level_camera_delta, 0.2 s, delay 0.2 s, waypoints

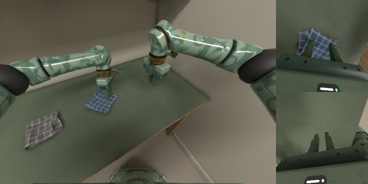R 75 328 337, -1 100 -1, 63 0 -78, 20. L -162 410 314, 1 94 -33, 0 -33 -94, 45. Base. Head 0 50. Camera 1252, 0 77 64, 100 0 0

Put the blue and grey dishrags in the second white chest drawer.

R500500500500500500500 L494485505499500500500 B500500500
